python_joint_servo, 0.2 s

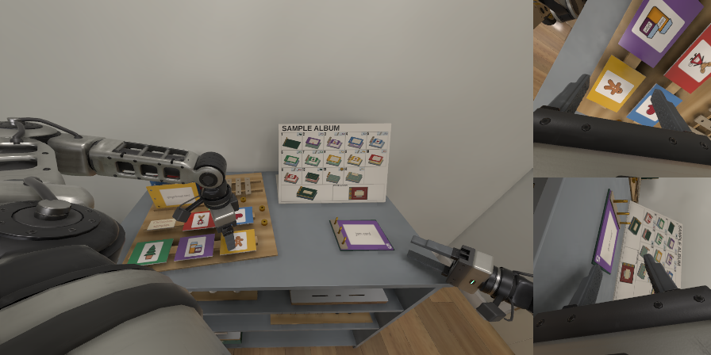R joints 74 27 -123 45 25 64 130, 563 -98 63, 13 97 -22, -19 25 95, 62. L joints 50 90 -69 134 76 -77 22, 278 333 84, 0 1 -100, 41 91 1, 92. Torso joints 467. Base. Camera 109 53 504, 63 49 -60, 62 -79 0
right.servo_j([1.290, 0.470, -2.154, 0.787, 0.431, 1.114, 2.268])
right.gripper.move(0.062)
left.servo_j([0.881, 1.569, -1.211, 2.346, 1.328, -1.339, 0.386])
left.gripper.move(0.092)
torso.move(0.467)
base.move(0.000, 0.000, 0.000)

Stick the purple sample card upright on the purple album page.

right.servo_j([1.289, 0.469, -2.154, 0.785, 0.431, 1.114, 2.269])
left.servo_j([0.850, 1.806, -1.275, 2.382, 1.376, -1.180, 0.044])
